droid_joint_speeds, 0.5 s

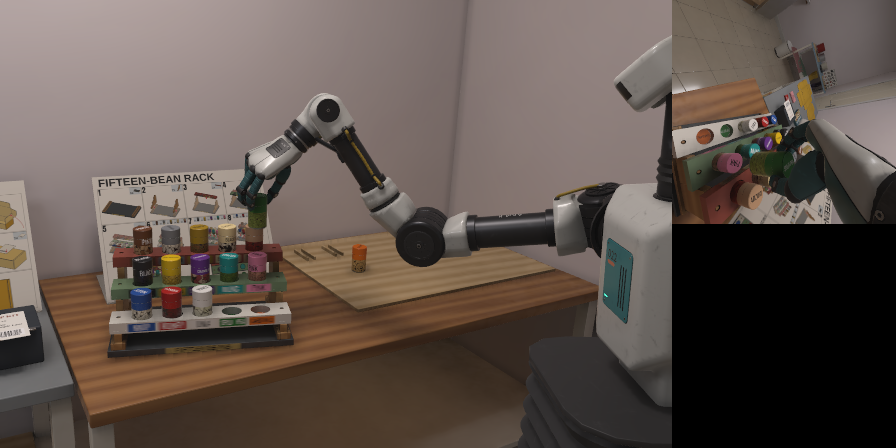R joints 74 20 74 28 -101 -55, 665 -378 283, 33 -33 -88, 70 71 0, 32, tips 15 22 124, 24 69 125, 6 69 126, -10 43 56, -22 42 51. Torso joints 290. Base. Camera 541 892 612, -3 -96 -28, -100 2 4

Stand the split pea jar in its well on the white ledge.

[-0.12, -0.20, -0.20, 0.06, 0.24, -0.28, 0.82, 0.000, 0.000, 0.000, 0.000, 0.000, 0.000, 0.000, 0.000, 0.000, 0.000, 0.000, 0.000, 0.000, 0.000, 0.000, 0.000, 0.000, 0.000, 0.000]
